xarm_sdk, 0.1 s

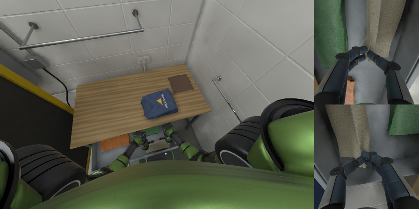R 266 -126 758, 14 2 -99, 98 13 14, 0, tips 0 -11 143, 12 -4 144, -12 2 146. L 240 68 759, 17 -8 -98, -98 -12 -16, 0, tips 0 9 145, 12 -6 148, -12 -8 146. Base. Head -8 62. Camera 95 -9 1806, 46 -6 -88, -14 -99 0
right.set_servo_cartesian([266.1, -126.1, 758.5, 172.0, -0.1, 97.7])
right.set_gripper_position(0)
right.move_thumb(0.0, -10.9, 142.6)
right.move_index(11.5, -4.2, 144.3)
right.move_middle(-11.5, 2.1, 145.8)
left.set_servo_cartesian([239.8, 68.0, 759.4, -171.0, -5.9, -83.7])
left.set_gripper_position(0)
left.move_thumb(0.0, 9.0, 144.9)
left.move_index(11.5, -6.3, 147.6)
left.move_middle(-11.5, -8.3, 145.6)
base.move(0.0, 0.0, 0.0)
head.move(-7.9, 62.0)

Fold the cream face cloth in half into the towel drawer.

right.set_servo_cartesian([286.5, -123.7, 740.1, 171.9, 0.0, 97.7])
right.move_thumb(0.0, -1.4, 138.0)
right.move_index(11.5, -10.8, 139.5)
right.move_middle(-11.5, -8.5, 140.3)
left.set_servo_cartesian([259.7, 70.5, 740.9, -170.8, -5.8, -83.8])
left.move_thumb(0.0, -7.0, 136.8)
left.move_index(11.5, 9.4, 139.6)
left.move_middle(-11.5, 2.1, 140.9)
base.move(0.1, -0.1, 0.0)
